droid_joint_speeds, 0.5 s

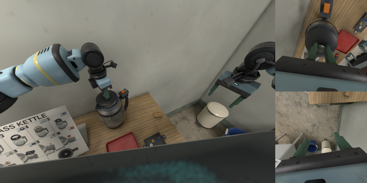R joints 93 85 -76 120 -86 99 96, 328 -430 300, 0 -1 -100, 87 49 -1, 80. L joints 95 29 -82 100 89 -98 13, 440 114 280, 0 2 -100, -84 -54 -1, 24. Torso joints 516. Base. Camera 93 -9 642, 69 -8 -72, -12 -99 0

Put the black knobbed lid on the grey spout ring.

[0.00, 0.00, 0.00, 0.00, 0.00, 0.00, 0.00, 0.27, -0.04, 0.00, -0.02, 0.01, -0.04, 0.03, 0.00, 0.99, 0.000, 0.000, 0.000, 0.000]
